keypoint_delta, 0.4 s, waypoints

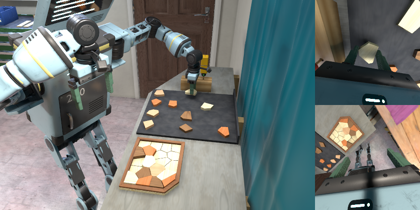R -202 430 702, 0 100 0, -63 0 -78, 110. L 188 814 1384, 0 100 1, -32 1 -95, 52. Base. Camera 877, -1 55 83, 100 3 0

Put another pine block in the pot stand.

R500500500 L446488362512500501489500497 B500500500
